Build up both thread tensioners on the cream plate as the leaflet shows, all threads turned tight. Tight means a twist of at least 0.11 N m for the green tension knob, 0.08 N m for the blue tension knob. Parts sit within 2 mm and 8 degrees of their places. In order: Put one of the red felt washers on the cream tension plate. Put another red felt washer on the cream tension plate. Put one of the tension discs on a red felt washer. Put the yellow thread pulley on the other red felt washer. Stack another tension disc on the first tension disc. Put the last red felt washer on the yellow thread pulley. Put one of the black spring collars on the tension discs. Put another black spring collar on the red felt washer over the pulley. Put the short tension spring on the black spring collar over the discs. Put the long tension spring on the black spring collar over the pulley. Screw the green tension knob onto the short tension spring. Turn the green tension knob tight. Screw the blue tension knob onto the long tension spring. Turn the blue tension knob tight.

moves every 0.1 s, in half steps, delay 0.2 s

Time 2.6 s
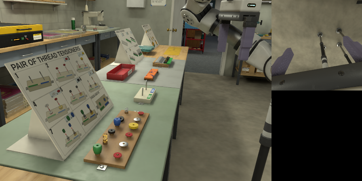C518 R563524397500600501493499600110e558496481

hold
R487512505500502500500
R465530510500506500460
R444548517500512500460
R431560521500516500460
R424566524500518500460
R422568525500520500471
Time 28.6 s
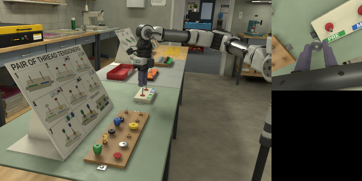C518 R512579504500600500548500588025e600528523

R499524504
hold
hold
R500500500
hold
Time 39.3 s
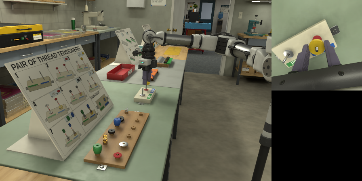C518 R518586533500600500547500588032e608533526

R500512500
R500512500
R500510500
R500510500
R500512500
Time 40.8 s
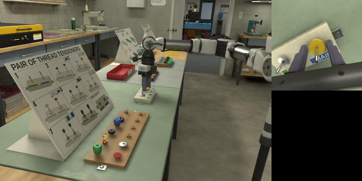C518 R518594533500600500547500588042e608536526

hold
R500472500
R499440498
R499420484
R494418464
R490442434
R485474408
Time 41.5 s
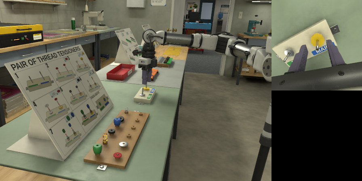C518 R518583532500600501547500588042e608530525

R483496396
R483506394e470506493
R483510396
R483512396
R483512396
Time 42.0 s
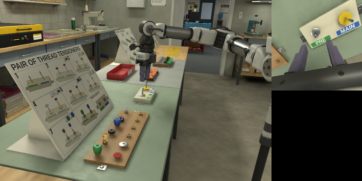C518 R514575508500600501547499588042e602526524

R483512396
R483512396
R482512396
R482512396
R483512396
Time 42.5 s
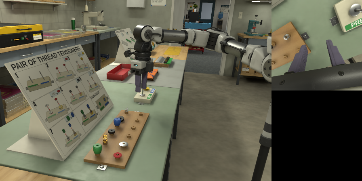C518 R509579480500600501547499588042e590527519

R483512396499500498500
R483512396
R483510396
R483510396
R482510396
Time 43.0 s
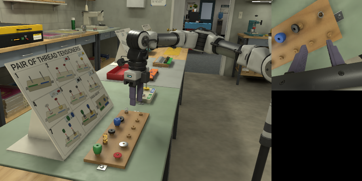C518 R505582451501600501547499588042e572526509

R483512396
R483512396
R483512396
R483516402e449518431
R485520414e457520436
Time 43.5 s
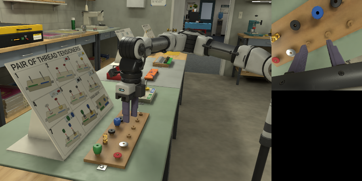C518 R500585423500600501547499588042e555527493

R491526444e472518457
R495528472e490512482
R499520490
hold
R500500500
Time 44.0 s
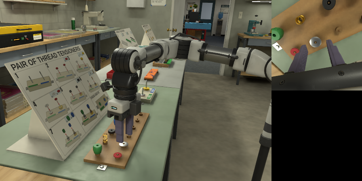C518 R497591404500600501547499588042e545531479

hold
R498502501
R499512503
R499522503
R499520503
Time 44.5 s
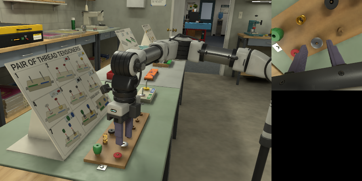C518 R496592404500600501547499588042e545531479

R500510500
hold
hold
R500500500500500500477
hold
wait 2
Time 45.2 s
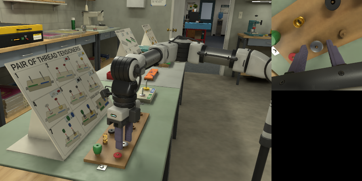C518 R496596404500600501547499588042e545533479

hold
hold
hold
hold
R500490500
R501480504
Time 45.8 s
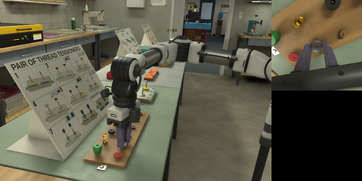C518 R496596404500600501547499588026e545533479

R503466522
R507458544
R510464573
R515478592
R514488603
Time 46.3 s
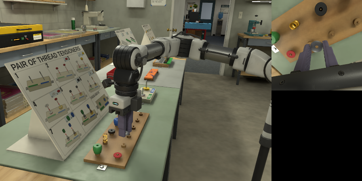C518 R497588411500600501547499588026e548529483

R515492605
R517490604
R517490604
R515490605
R515492605
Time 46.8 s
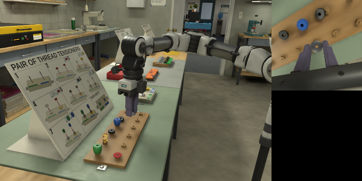C518 R502584439500600501547500588026e563528501

R517490604
R517490604
R515490605
R515490605
R515490605
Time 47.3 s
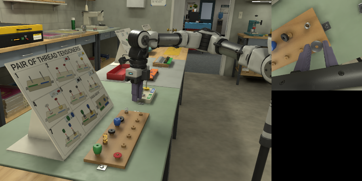C518 R506582468500600500547499588026e580527515

R515490605
R517492604
R517494604501500502500
R515498599
R512506585
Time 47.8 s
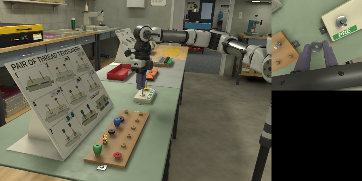C518 R511579496500600500547500588026e595527521

R507522552
R501530523
R500522506
hold
hold
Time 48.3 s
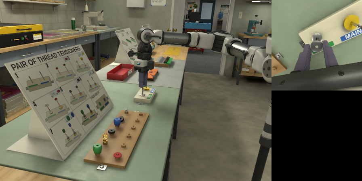C518 R513584512500600500547500588026e602530524

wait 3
R502502499
R502504499
R500506500
R500508500
R500510500
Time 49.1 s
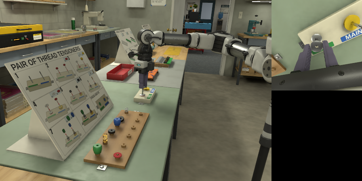C518 R513584511500600500547500588026e602530524

R500512500
R500512500
R500510500
R501510502
R501512502
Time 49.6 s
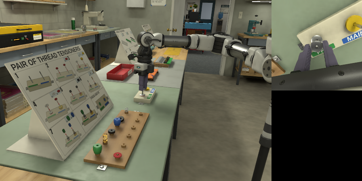C518 R513587511500600500547500588026e602532524

R500512500
R500512500
R500510500
R500510500
R500512500
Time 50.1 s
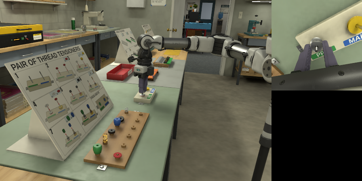C518 R513590511500600500547500588025e602533524

R500512500
R500508500500500500511
R500504500
hold
hold
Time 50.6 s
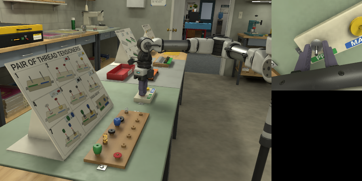C518 R513593511500600500547500588025e602535524

hold
hold
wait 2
R500470500
R498442494
R495432468
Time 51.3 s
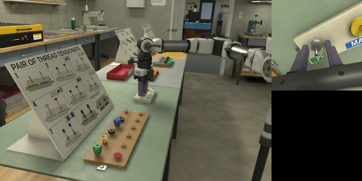C518 R513593511500600500547500588036e602533524

R491440437
R487464412
R483486400
R483500396e450502483
R483506396
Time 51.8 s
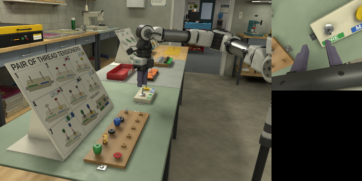C518 R511579500499600501547500588036e598527522

R483510396
R483510396499500498500
R483508396
R483510396
R483510396
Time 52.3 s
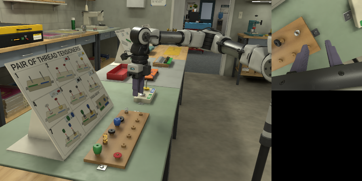C518 R506580471500600501547499588036e584527517

R483508396
R483508396
R483508396
R483508396
R483508396
